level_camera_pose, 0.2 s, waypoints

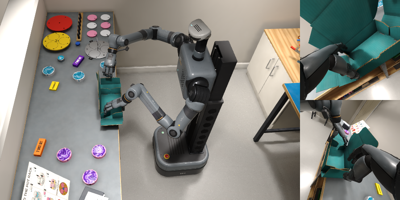R -185 1388 1306, -3 99 -15, -29 -15 -95, 42, tips 17 17 123, 26 76 124, 6 76 125, -15 76 121. L -129 1491 1078, 2 100 0, 100 -2 9, 96, tips 23 -14 127, 32 -129 107, 6 -128 109, -20 -129 105. Base. Camera 2408, 4 79 62, 100 -5 0
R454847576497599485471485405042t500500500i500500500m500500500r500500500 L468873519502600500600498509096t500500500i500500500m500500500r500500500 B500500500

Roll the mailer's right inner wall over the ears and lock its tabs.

R451852586497595470478470407042r499501500 L468877519510600501599490508084t500496500m500514508
